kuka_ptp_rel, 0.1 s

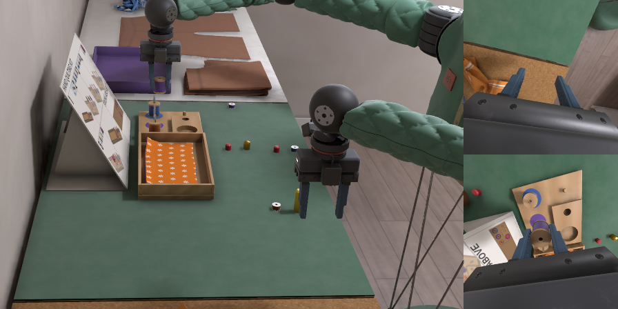R joints 95 56 -95 92 93 -89 -47, 839 -407 131, 0 0 -100, -99 12 0, 33. L joints 98 73 -90 118 -85 95 -52, 650 429 182, 0 0 -100, -99 11 0, 59. Torso joints 575. Camera 1134 1622 891, -22 -88 -43, -97 22 6

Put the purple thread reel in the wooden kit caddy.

R: PTP_REL {A1 -0.28, A2 -0.83, A3 0.12, A4 -0.57, A5 -0.10, A6 0.12, A7 0.26}
R: GRIP(0.0)
